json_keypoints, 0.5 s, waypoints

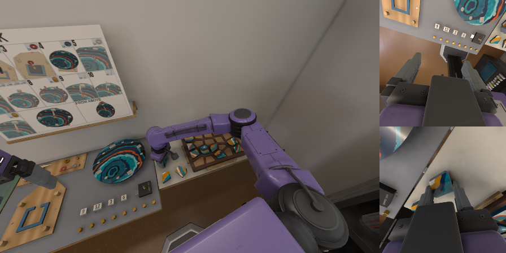R 475 -53 19, 0 0 -100, 66 -75 0, 46. L 373 276 312, 0 0 -100, 0 -100 0, 94. Base. Camera 123 -34 630, 62 -30 -72, -43 -90 0
{"right": {"points": [475.7, -52.8, 139.2, 453.4, -28.0, 19.3, 497.3, -77.4, 19.1]}, "left": {"points": [373.0, 275.8, 431.9, 373.0, 218.8, 311.9, 373.0, 332.8, 311.9]}, "base": [0.0, 0.0, 0.000]}

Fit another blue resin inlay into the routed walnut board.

{"right": {"points": [475.2, -83.8, 184.1, 455.5, -62.9, 64.1, 494.9, -104.2, 64.0]}, "left": {"points": [372.8, 275.7, 432.1, 372.9, 218.7, 312.0, 372.9, 332.7, 312.1]}, "base": [0.0, 0.0, 0.001]}
